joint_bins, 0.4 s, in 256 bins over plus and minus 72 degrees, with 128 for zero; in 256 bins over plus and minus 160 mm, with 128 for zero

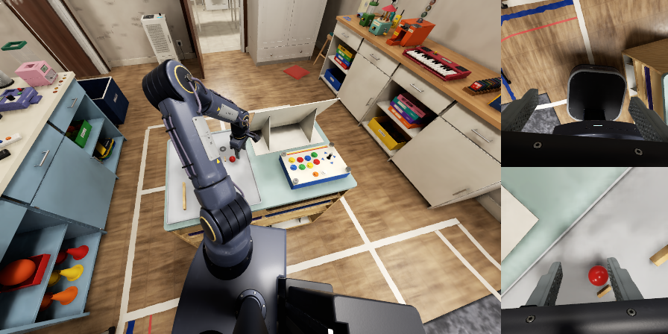R joints 40 33 -61 105 43 44 78, 91 -595 83, -1 1 -100, 32 95 0, 54. L joints -23 17 2 86 -19 86 28, 425 131 376, 0 0 -100, 0 -100 0, 110. Torso joints 473. Base. Head -83 57. Camera -20 -71 754, 6 -55 -83, -99 -12 0

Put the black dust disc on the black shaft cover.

123 145 129 103 131 140 150 126 128 128 128 128 128 128 128 255 129 128 128 128 128 128
